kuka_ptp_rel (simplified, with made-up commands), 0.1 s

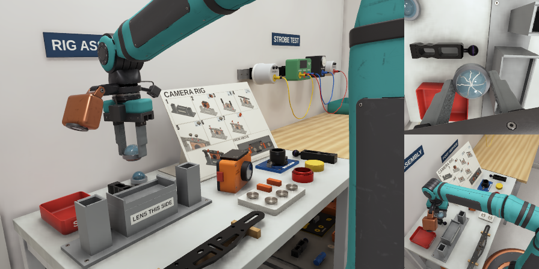R joints -3 -3 107 0 76 -110, 615 28 143, -1 -1 -100, -92 -40 1, 49. Camera -36 334 323, 76 -61 -21, -63 -77 -5

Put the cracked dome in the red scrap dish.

PTP_REL {A1 -1.79, A2 1.17, A3 -0.26, A4 -0.04, A5 -0.90, A6 2.46}
GRIP(41.3)
